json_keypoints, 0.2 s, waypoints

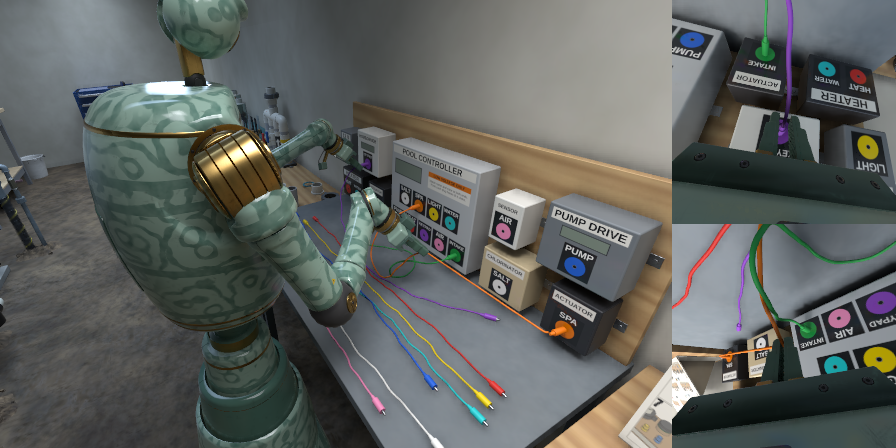R 508 -123 128, 65 -31 -69, 43 90 0, 3. L 580 339 215, 69 2 -72, -1 100 2, 14. Base. Camera -36 -734 655, 38 79 -48, 89 -46 -6
{"right": {"points": [429.5, -85.2, 211.1, 502.8, -133.4, 128.4, 512.8, -112.3, 128.3]}, "left": {"points": [496.6, 336.8, 301.4, 579.7, 356.2, 215.3, 580.1, 322.1, 214.7]}, "base": [0.0, 0.0, 0.000]}

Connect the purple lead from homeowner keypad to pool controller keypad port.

{"right": {"points": [424.5, -76.1, 215.6, 499.5, -118.9, 131.7, 507.8, -100.5, 132.1]}, "left": {"points": [494.7, 339.4, 301.3, 577.7, 359.3, 215.1, 578.1, 324.0, 214.6]}, "base": [-0.2, 0.0, 0.000]}
